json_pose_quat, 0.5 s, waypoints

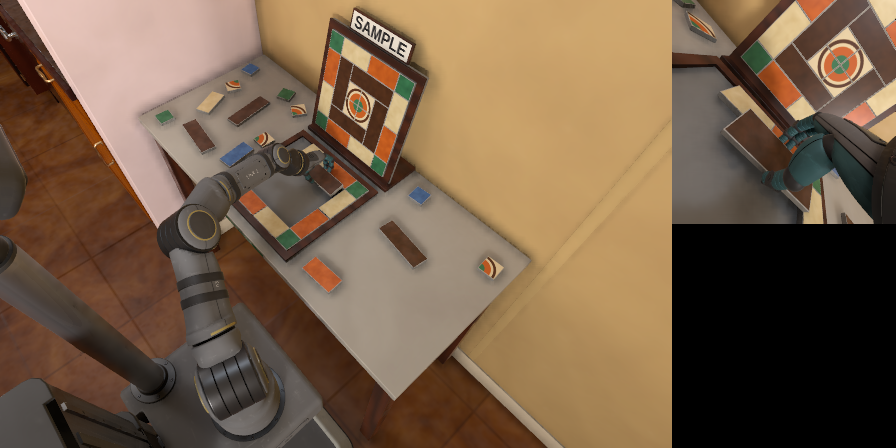R 554 357 42, 19 -4 -98, 98 -1 19, 43, tips 12 12 104, 18 68 106, 3 68 106. Base. Camera 60 -252 960, 38 41 -83, 74 -67 1
{"arm": {"position": [0.554, 0.357, 0.042], "rotation": [0.079, 0.708, 0.700, 0.055], "gripper": 0.043, "thumb": [0.012, 0.012, 0.104], "index": [0.018, 0.068, 0.106], "middle": [0.003, 0.068, 0.106]}, "base": [0.000, 0.000, 0.000]}

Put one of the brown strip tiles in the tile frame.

{"arm": {"position": [0.553, 0.354, 0.028], "rotation": [0.079, 0.708, 0.700, 0.053], "gripper": 0.029, "thumb": [0.012, 0.021, 0.103], "index": [0.018, 0.063, 0.106], "middle": [0.003, 0.064, 0.105]}}
